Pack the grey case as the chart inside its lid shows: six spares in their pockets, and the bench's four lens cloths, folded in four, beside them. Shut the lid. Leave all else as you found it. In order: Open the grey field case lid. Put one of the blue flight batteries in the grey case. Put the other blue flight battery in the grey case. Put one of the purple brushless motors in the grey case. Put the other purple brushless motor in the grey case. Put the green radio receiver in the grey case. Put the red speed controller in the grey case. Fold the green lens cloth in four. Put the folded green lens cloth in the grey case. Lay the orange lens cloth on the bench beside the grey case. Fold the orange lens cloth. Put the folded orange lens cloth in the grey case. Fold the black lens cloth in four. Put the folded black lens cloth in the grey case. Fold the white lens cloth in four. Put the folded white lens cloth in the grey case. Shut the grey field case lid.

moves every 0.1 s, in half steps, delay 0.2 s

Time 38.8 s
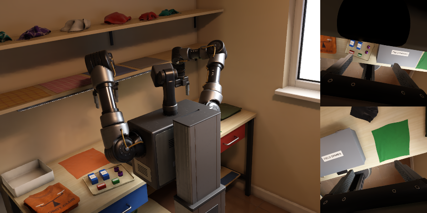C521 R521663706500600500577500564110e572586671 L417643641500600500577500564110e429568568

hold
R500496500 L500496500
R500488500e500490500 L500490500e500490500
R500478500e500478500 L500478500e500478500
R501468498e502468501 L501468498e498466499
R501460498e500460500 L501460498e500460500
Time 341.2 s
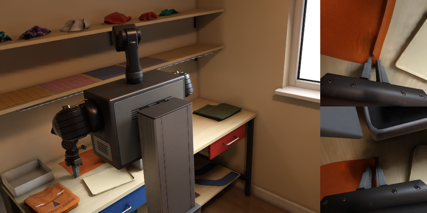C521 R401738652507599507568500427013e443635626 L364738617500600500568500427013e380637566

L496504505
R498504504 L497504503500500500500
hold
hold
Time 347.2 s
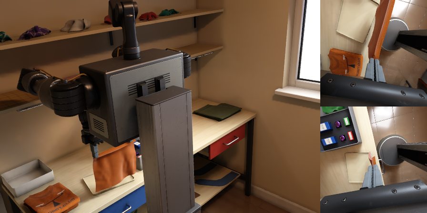C521 R449676593508599507568499427002e447578641 L412676559500600500568500427002e357581561

hold
hold
hold
hold
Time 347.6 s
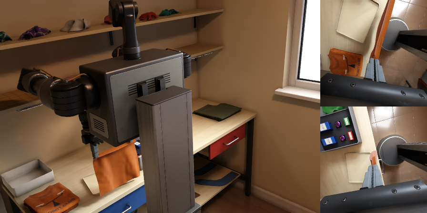C521 R449676593508599507568499427002e447578641 L412676559500600500568500427002e357581561

hold
hold
hold
hold
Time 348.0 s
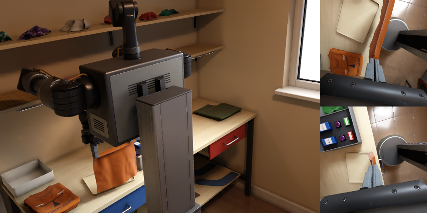C521 R449676593508599507568499427002e447578641 L412676559500600500568500427002e357581560

hold
hold
hold
hold
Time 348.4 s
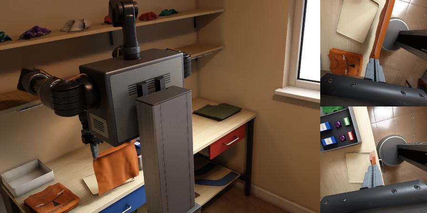C521 R449676593508599507568499427002e447578641 L412676559500600500568500427002e357581560

hold
hold
hold
hold
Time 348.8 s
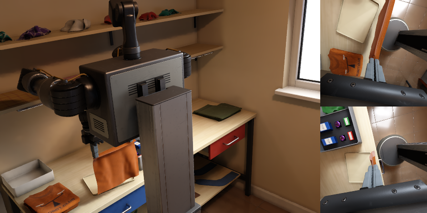C521 R449676593508599507568499427002e447578641 L412676559500600500568500427002e357581560

hold
hold
hold
hold
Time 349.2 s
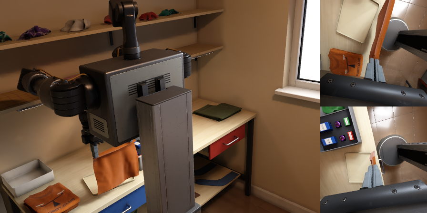C521 R449676593508599507568499427002e447578641 L412676559500600500568500427002e357581560

hold
hold
hold
hold
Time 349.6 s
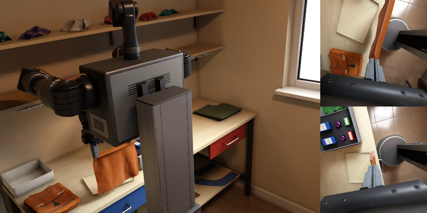C521 R449676593508599507568499427002e447578641 L412676559500600500568500427002e357581560

hold
hold
hold
hold
